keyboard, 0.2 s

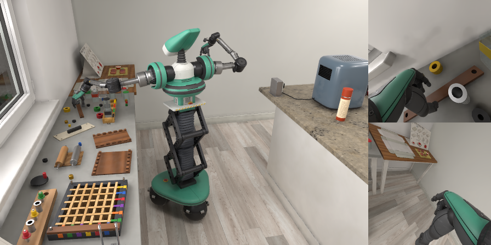R 181 631 2588, -1 100 0, -62 -1 78, 72, tips 15 -12 123, 15 105 124, 7 44 75, -10 40 66, -21 39 60. L -851 918 2155, -1 100 0, 91 1 41, 26, tips 15 -18 124, 15 -75 126, 6 -44 74, -10 -40 66, -22 -39 59. Base. Camera 962, 0 44 90, 100 1 0

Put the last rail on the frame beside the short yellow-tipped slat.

R> x1 L> d1 f11 w1
